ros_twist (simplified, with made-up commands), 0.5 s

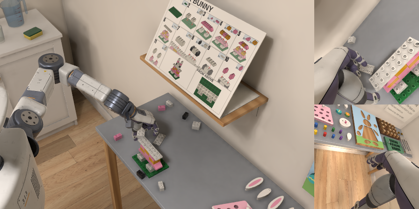R 444 -238 1027, 0 0 -100, 100 0 0, 96, tips 15 -12 123, 21 106 124, 4 106 125, -13 107 122, -28 104 102. L 460 385 894, -3 0 -100, -96 -28 3, 44, tips 15 -6 124, 15 -86 126, 7 -44 74, -10 -40 66, -22 -40 59. Base. Camera 449 -612 1944, 4 75 -66, 100 -6 0

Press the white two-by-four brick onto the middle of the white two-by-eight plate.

right_twist: {linear: {x: 0.000, y: 0.000, z: 0.000}, angular: {x: 0.00, y: 0.00, z: 0.00}}
right_gripper: {position: 0.096}
right_thumb: {thumb_x: 0.000, thumb_y: 0.000, thumb_z: 0.000}
right_index: {index_x: 0.000, index_y: 0.000, index_z: 0.000}
right_middle: {middle_x: 0.000, middle_y: 0.000, middle_z: 0.000}
right_ring: {ring_x: 0.000, ring_y: 0.000, ring_z: 0.000}
right_little: {little_x: 0.000, little_y: 0.000, little_z: 0.000}
left_twist: {linear: {x: -0.025, y: 0.179, z: -0.077}, angular: {x: -0.01, y: -0.04, z: -0.70}}
left_gripper: {position: 0.038}
left_thumb: {thumb_x: 0.000, thumb_y: -0.012, thumb_z: 0.000}
left_index: {index_x: 0.000, index_y: 0.008, index_z: 0.000}
left_middle: {middle_x: 0.000, middle_y: 0.000, middle_z: 0.000}
left_ring: {ring_x: 0.000, ring_y: -0.001, ring_z: -0.001}
left_little: {little_x: 0.002, little_y: 0.000, little_z: 0.001}
cmd_vel: {linear: {x: 0.000, y: 0.000}, angular: {z: 0.000}}
